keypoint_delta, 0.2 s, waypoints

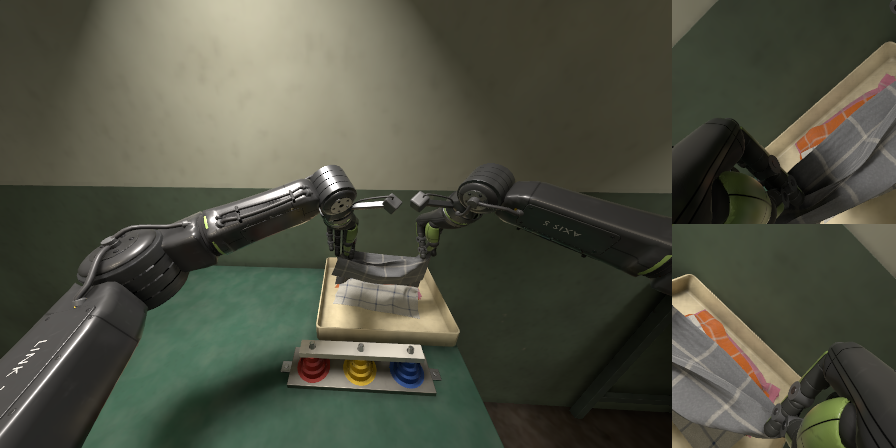R 212 304 459, -2 100 0, -14 -1 99, 0, tips 11 53 117, 20 39 121, 4 62 124, -12 47 121, -28 87 110. L 30 308 462, 1 100 0, -18 0 -98, 0, tips 12 -53 120, 21 -45 124, 3 -61 125, -13 -49 121, -28 -51 109. Base. Camera 1305, 0 44 90, 100 0 0

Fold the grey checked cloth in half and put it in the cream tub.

R500500501498500498498500498t508517490i498487492m501492497r500501501l500501500 L498500500502500500503500500t508472483i497517491m502512495r500500500l500500500 B501498500
